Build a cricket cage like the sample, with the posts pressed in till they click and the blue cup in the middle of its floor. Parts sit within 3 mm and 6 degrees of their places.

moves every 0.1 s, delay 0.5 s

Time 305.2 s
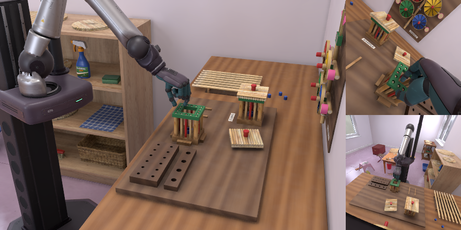C527 R507637543511599497597488478011t515528624i516563625m507544571r490541563l478540557e416526573

R505498488502501507500
hold
R500499497500500502500l501500500
hold
hold
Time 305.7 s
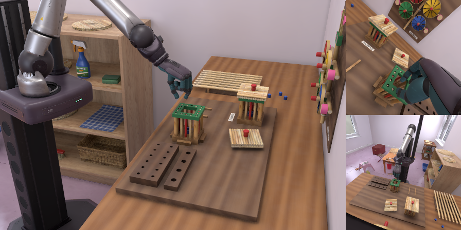C527 R508630542505600499597494478007t515531624i515562625m507544574r490541565l479540559e414527578

hold
hold
Rt499495501i500508501m499500504r500499502
Rt499481503i499522503m499503522r500498515l501498506
Rt500468501i502533501m497526543r499510540l500502528
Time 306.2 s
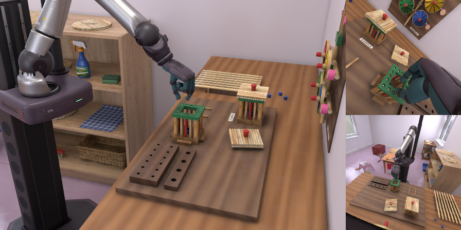C527 R509629540500600500597500477007t515531624i515562625m507544574r490540566l479539559e418529582

Rt501464497i505532497m496549542r497549552l496527546
Rt501475496i506521496m498557525r498562537l492562535
Rt500487497m501531507r499548513l491559513
Rm502517500r500523500l497532497
Rr500511498l501510496
Rm500505500l501505497
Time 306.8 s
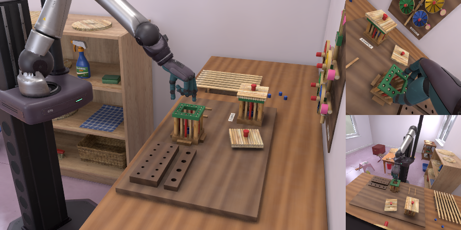C527 R509629540500600500597500477052t515507627i516591628m504557611r489543597l480537580e418529582

hold
hold
hold
hold
hold
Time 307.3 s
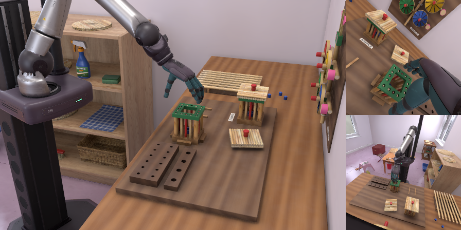C527 R509629540500600500597500477096t515488623i521606624m504606625r487605622l472601604e418529582

hold
hold
hold
hold
hold
hold
hold
hold
hold
hold
hold
Rl500502499
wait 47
R509501498500501500500t500510502i500492502m500494500r500493500l500496502
R521503495500502499500t500517502i500485502m500488500r500487500l500491505
R535505492500503499500t500515501i500486501m500489500r500488500l500493504
R544507490500504498500t500511500i500491499m500488500r500488500l500494503
R550508488500505498500t500510500i500492499m500488500r500488500l501490503
R553508487499505498500t500513500i500490500m500488500r500488500l501489502
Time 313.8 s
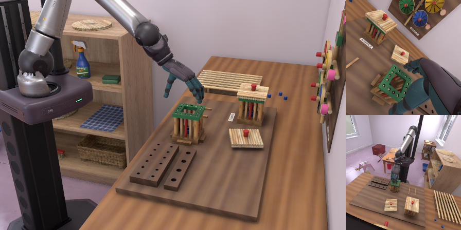C527 R509629540500600500597500477096t515488623i521606624m504607625r487607621l472604602e418529582

R554509488499505498500i500488500m500488500r500488500l500488501
R554508487499505498500t500500499i500499500m500499500r500495500l500494500
R553508488500505497500t500505499i500497499m500498499r500496500l500494500e540539497
R553508488500505497500t500499500i500498500m500499500e538540493
R553510488499505497500t500504500i500495500m500496500
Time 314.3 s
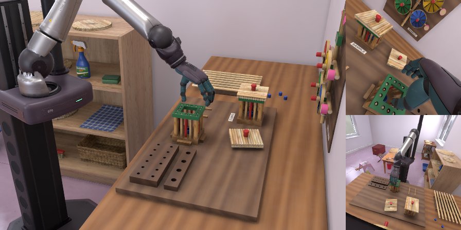C527 R522631537501600499596499474065t515508625i521587625m504589626r487587621l472592608e429537584

R552513488499504498500t500501500i500498500m500496500
R547520490499504498500t500503500i500499500m500499500
R539527491500504498500t500507499i500497499m500499499
R526531494500504498500t500501500i500499500m500499500
R514529497500503498500t500498500i500501500m500498500
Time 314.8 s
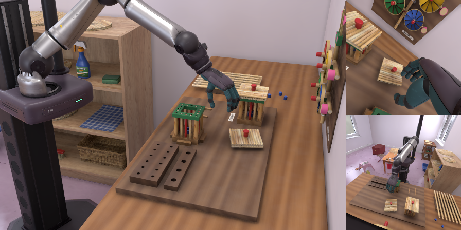C527 R543635532503600499594496467046t515518624i521577625m504580625r487577622l473578609e446551585

R505520498
hold
hold
R499501500
hold
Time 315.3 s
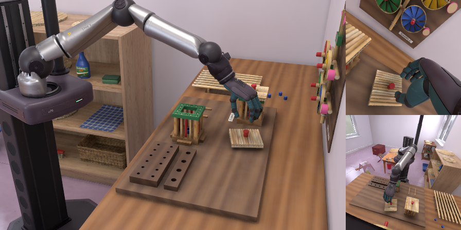C527 R561643528505600498592495462037t515523624i521574625m504576625r487576622l473577609e458569581

hold
R498508501
R498517501
R498524501
R498525500
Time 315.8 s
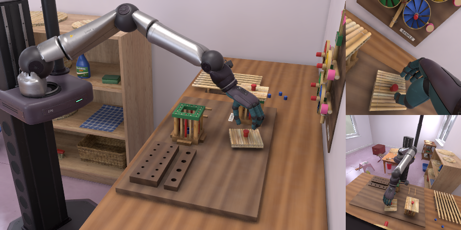C527 R562648527506600497592493461041t515519624i521575625m504575625r487576622l473577609e460572581

R498517500
R498510500
hold
hold
hold
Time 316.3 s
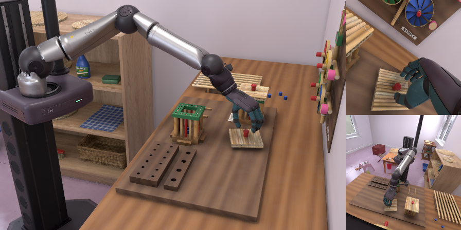C527 R562652528506600497592493461041t515519624i521575625m504575625r487576622l473577609e461574581

Rt500504500i500496500m500496500r500495500l500495500
hold
Rt500504500i500496500m500495500r500495500l500495500
Rt500503500i500496500m500496500r500495500l500495500
Rt500503500i500496500m500496500r500495500l500495500
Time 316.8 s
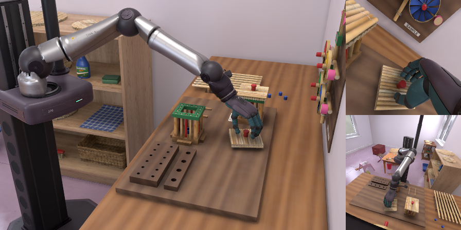C527 R562657528506600497592493461041t515519624i521575625m504575625r487576622l473577609e462576580

Rt500503500i500496500m500496500r500495500l500495500
Rt500503500i500496500m500496500r500495500l500495500
Rt500503500i500496500m500496500r500495500l500495500
Rt500504500i500496500m500496500r500495500l500495500
Rt500498500i500496500m500495500r500495500l500495500
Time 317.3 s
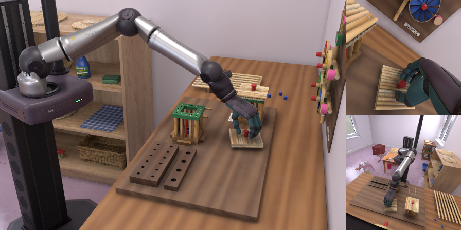C527 R562657528506600497592493461030t515524624i521570625m504569625r487569622l472570609e462576580

Ri500496500m500495500r500495500l500495500
Rt500497500i500496500m500495500r500495500l500495500
Ri500496500m500495500r500495500l500495500
Ri500496500m500495500r500495500l500495500
Ri500496500m500495500r500496500
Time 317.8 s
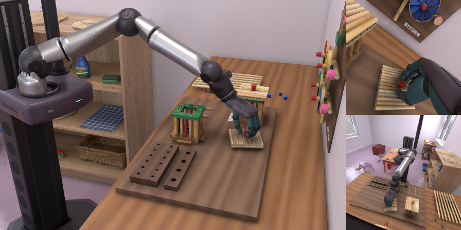C527 R562657528506600497592493461020t515528624i521564625m504563625r488561622l472563609e462576580

Ri500495500m500495500
Ri500495500
Ri500495500
Rt500508499i500499499r500497500l500497500
Rt501513498i500498498m500499499
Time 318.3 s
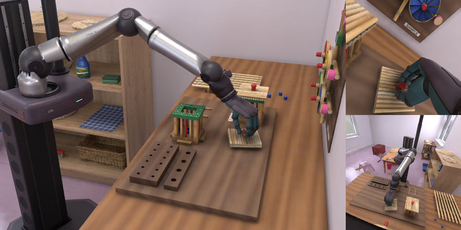C527 R562657528506600497592493461015t515525624i521557625m504554625r487553622l472554609e462576580

Rt501513497i500498498m500498498
Rt501511498i499493498m500495498r500498500l501498500
R499492500500498500500t500509498
R499480500500495500500t500507499i499493498e496485492
R498467500500489499500m501496498
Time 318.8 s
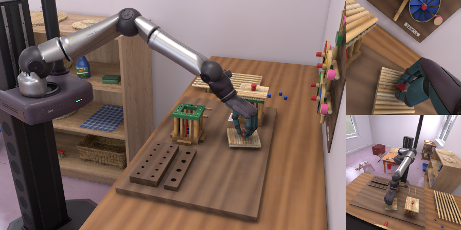C527 R562657528506600497592493461010t515527624i521553626m504551626r487550622l472551609e462576580

R495458500500483499500
R492453500500478500500
R488451501500475500500
R483452503500473500500
R477455504500473500500
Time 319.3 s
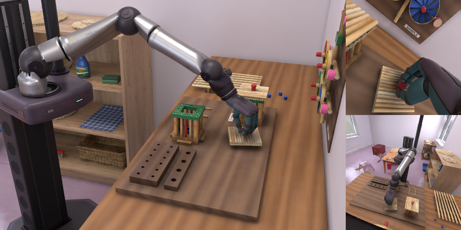C527 R562655528506600497593493463009t515529624i521554626m503550626r487547622l473549609e461575580

R470460505500472500500
R464465506500472500500t500510497
R459472507501472500500m500497498
R455479508501473500500i500493497m500496498
R452487508501473500500t500511497e474473480
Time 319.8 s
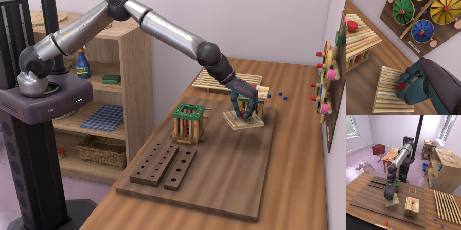C527 R559638528507600499599493492009t515528625i521554626m504550626r487547622l473549609e456560571

R451492509500473500500t500512497
R450496508500473500500
R450499509500472500500
R449500509500472500500t501511497
R450501508500473500500
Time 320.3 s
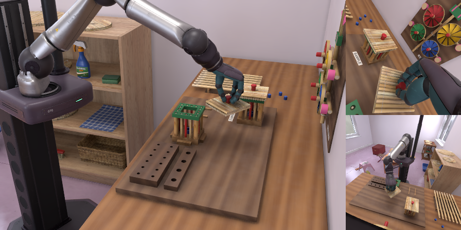C527 R545626531506600502596493527008t515529624i521554625m504551626r487547622l473549609e446546563

R453505508501475500500
R460511506501478501500
R471513505501484501500
R482509502500490501500
Rt501507499i499494498
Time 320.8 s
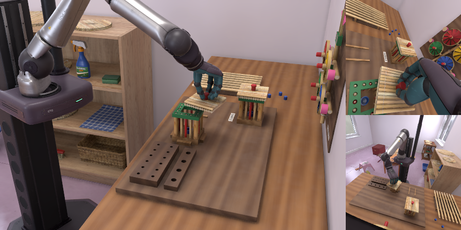C527 R526625535506600504580493560008t515529624i522554625m504551626r487547622l473549609e437538557

R496501501500498500500
hold
hold
hold
R500500502498501500500
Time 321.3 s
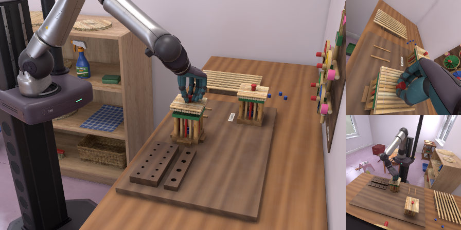C527 R514629537504600505563493577008t515530624i522554625m504551626r487547622l473549609e434536554

R501500504497501501500
R501501504497501501500
R500502503
R499503501
R498505500
R498506500
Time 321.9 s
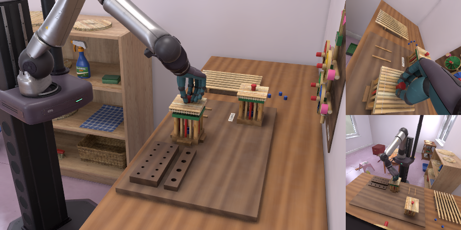C527 R514629537504600505563493578008t515529625i521554625m504550626r487547622l473549609e434536554

R498507500
R499505500
hold
hold
hold
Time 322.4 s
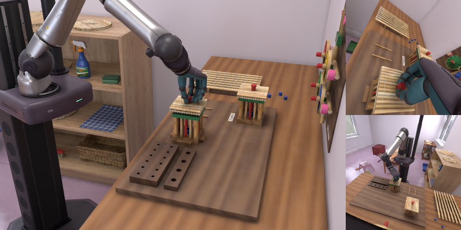C527 R514630538503600502563496577008t515529625i521554625m504550626r487547622l473549609e434536555

Rt501507499i499496499m500498499
Rt500502500i500499500m500499500
Rt500499500i500501500m500501500r500501500l500501500
Rt500497500i500503500m500503500r500504500l500504500
Rt500495500i500505500m500505500r500506500l499505500
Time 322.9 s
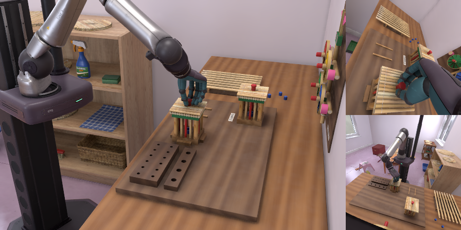C527 R514632538503600502563496577008t515529625i521554625m504550626r487547622l473549609e435537555

Rt500486499i500517499m499524499r499522501l500525500
Rt500491499i500516499m500521500r500520501
Rt500498499m501513499r501513499
Rt500503500r501508499l501506499
hold
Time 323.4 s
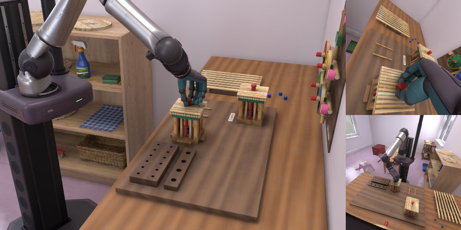C527 R514632538503600502563496577013t515526625i521557626m503553626r487549622l473551609e435537555

R498498500t500496500i500505500m500506500r500509500l500506500
R498489500t500484500i500517500m500517500r500518500l500514500
R498478499m500516500r500515500l500513499
R497465493r500510500
R496457485t500496500i500503500l500503499
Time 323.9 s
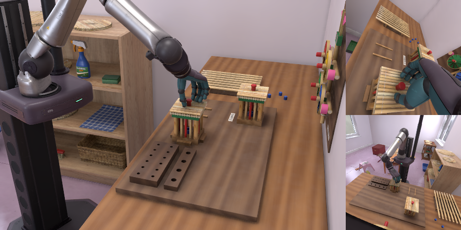C527 R514632538503600502563496577039t515519624i521573625m504573625r488572622l473575609e435537555

R494457473l500501500
R492463463
R492473461l500501500
R492481466
R494489478l500502500
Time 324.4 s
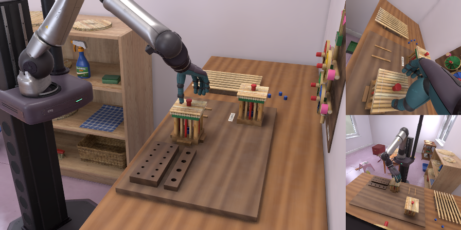C527 R514626537503600502563496577071t515504624i521590625m504590625r488590622l473590608e433535555

hold
R498497496
hold
hold
hold
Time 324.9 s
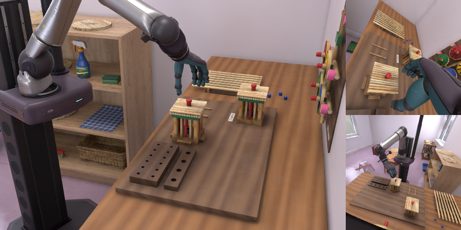C527 R512614525503600502563496577073t515503624i521591625m504590625r488591622l472592608e431534552

hold
hold
hold
hold
hold
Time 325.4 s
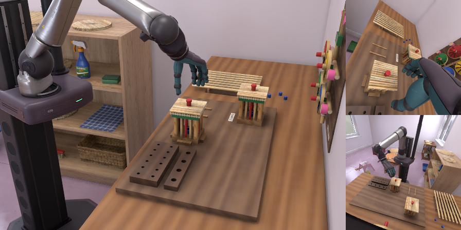C527 R512613523503600502563496577073t515503624i521591625m504590625r488591622l473591609e431534551

hold
hold
hold
hold
hold
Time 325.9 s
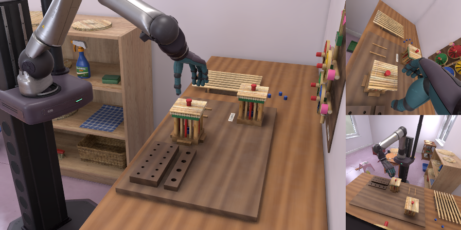C527 R512613523503600502563496577073t515503624i521591625m504590625r488591622l473591609e431534551

done
